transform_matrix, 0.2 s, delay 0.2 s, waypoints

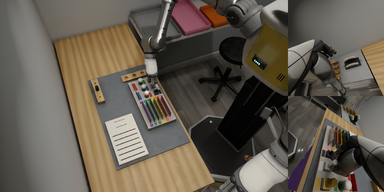R 377 -446 96, 2 2 -100, 52 85 3, 11, tips 16 36 134, 25 63 135, 7 64 135, -12 47 60. L 647 223 557, 0 0 -100, -100 0 0, 104, tips 9 10 133, 25 -112 135, 7 -113 135, -11 -113 131. Base. Camera 920 198 1156, -34 -46 -82, -81 59 0
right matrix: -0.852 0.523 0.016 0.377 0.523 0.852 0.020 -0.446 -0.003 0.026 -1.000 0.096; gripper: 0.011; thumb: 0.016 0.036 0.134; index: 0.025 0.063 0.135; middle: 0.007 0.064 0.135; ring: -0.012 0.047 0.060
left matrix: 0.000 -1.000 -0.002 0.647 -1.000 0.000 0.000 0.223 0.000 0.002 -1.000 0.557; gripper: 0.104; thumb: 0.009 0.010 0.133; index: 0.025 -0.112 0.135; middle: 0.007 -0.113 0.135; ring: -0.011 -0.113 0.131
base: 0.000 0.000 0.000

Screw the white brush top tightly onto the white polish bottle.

right matrix: -0.692 0.722 0.023 0.375 0.722 0.692 0.021 -0.445 -0.001 0.031 -1.000 0.094; gripper: 0.000; thumb: 0.012 0.052 0.129; index: 0.024 0.055 0.132; middle: 0.006 0.057 0.132; ring: -0.011 0.046 0.060
left matrix: 0.000 -1.000 -0.001 0.648 -1.000 0.000 0.001 0.222 -0.001 0.001 -1.000 0.557
